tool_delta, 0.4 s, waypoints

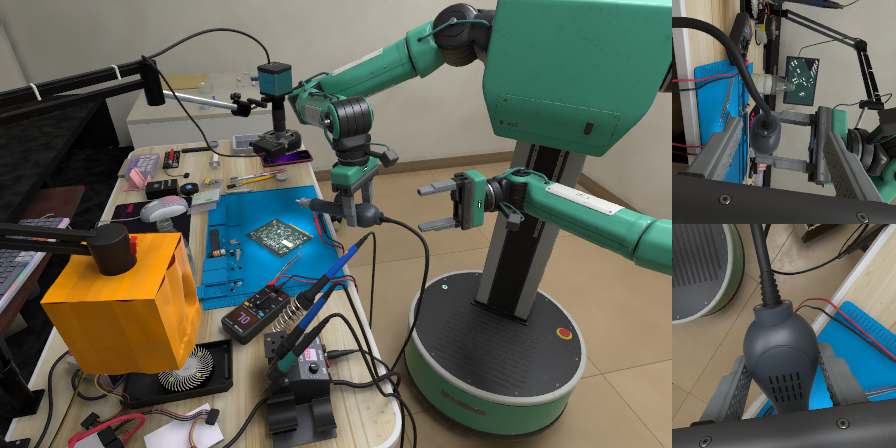R 50 495 749, 12 99 -7, -54 1 -84, 58. L 178 462 712, -97 9 -23, -11 -99 8, 72. Camera 626, 0 57 82, 100 0 0

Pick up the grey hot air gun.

R501500499500500500490 L448490555501500501500
